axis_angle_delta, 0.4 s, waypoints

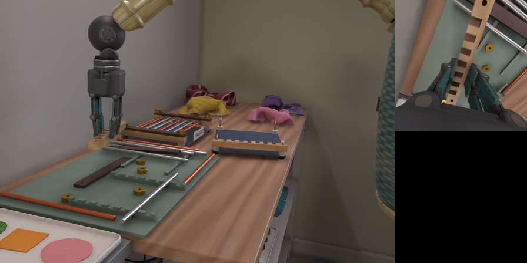R 805 114 118, 1 0 -100, -92 -40 -1, 26. Base. Camera 147 862 366, 46 -86 -24, -88 -48 5

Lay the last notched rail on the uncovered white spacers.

position: -4.1 -14.1 0.0; rotation: -0.01 0.03 1.00 21.0; gripper: 1.6
base: 0.0 0.0 0.0
